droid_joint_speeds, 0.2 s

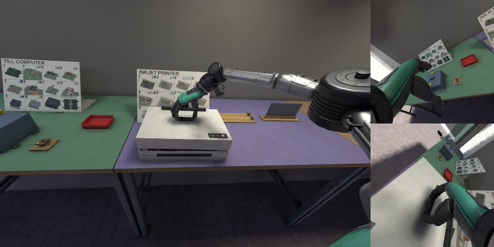R joints -59 138 62 66 143 -62 -70, 632 -207 139, 9 1 -100, 22 97 3, 53, tips 16 11 125, 24 75 125, 6 84 125, -10 43 56, -22 42 51. L joints 77 69 -18 104 68 -89 20, 532 394 374, 34 1 -94, -94 -1 -34, 96, tips 15 12 123, 21 -106 124, 4 -106 125, -13 -107 122, -28 -104 102. Torso joints 196. Base. Camera 171 -31 439, 77 -30 -56, -32 -94 6

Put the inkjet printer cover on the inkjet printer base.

[-0.04, 0.00, 0.00, 0.01, 0.00, 0.04, -0.02, 0.60, 0.000, 0.000, 0.000, 0.000, 0.000, 0.000, 0.000, 0.000, 0.000, 0.000, 0.000, 0.000, 0.000, 0.000, 0.000, 0.00, 0.00, 0.00, 0.00, 0.00, 0.00, 0.00, 0.00, 0.000, 0.000, 0.000, 0.000, 0.000, 0.000, 0.000, 0.000, 0.000, 0.000, 0.000, 0.000, 0.000, 0.000, 0.000, 0.000, 0.000, 0.000, 0.00]
